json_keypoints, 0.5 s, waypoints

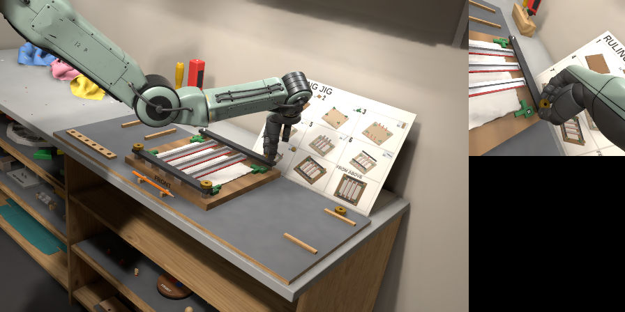R 719 -251 846, 0 0 -100, 78 63 0, 21, tips 19 34 148, 31 73 150, 8 74 149, -14 52 68. Base. Camera -349 -937 1406, 72 55 -42, 65 -75 12
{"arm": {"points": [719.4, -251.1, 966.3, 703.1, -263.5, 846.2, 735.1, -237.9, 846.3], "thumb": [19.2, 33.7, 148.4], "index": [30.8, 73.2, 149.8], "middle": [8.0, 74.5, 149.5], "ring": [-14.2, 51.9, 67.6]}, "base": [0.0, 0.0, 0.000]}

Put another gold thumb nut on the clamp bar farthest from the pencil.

{"arm": {"points": [720.0, -253.0, 963.0, 709.6, -260.9, 843.0, 730.2, -244.3, 843.0], "thumb": [20.5, 46.5, 145.3], "index": [29.7, 66.6, 147.9], "middle": [7.4, 69.4, 147.3], "ring": [-14.3, 52.0, 67.6]}, "base": [0.2, 0.0, 0.000]}
